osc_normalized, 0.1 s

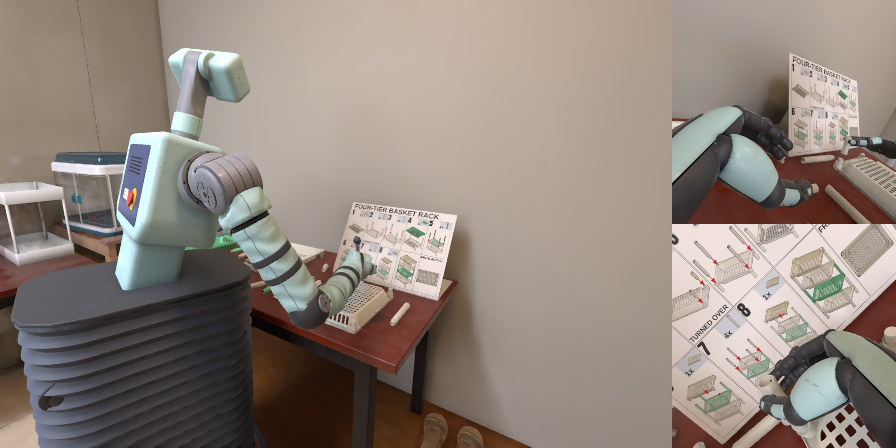R 623 -81 694, 28 92 -26, 84 -37 -40, 13, tips 14 24 104, 20 50 105, 5 50 105. L 427 213 756, 15 -91 -37, -99 -11 -13, 36, tips 13 -15 104, 18 -64 105, 3 -63 105. Base. Camera -140 -850 1109, 63 74 -24, 77 -64 2

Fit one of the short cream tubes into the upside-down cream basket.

[0.002, 0.002, -0.013, -0.017, -0.008, 0.007, 1.00, 0.000, 0.000, 0.000, 0.000, 0.000, 0.000, 0.000, 0.000, 0.000, 0.000, 0.000, 0.000, 0.000, 0.000, 0.000, 0.11, 0.000, 0.000, 0.000, 0.000, 0.000, 0.000, 0.000, 0.000, 0.000, 0.000, 0.000, 0.000]
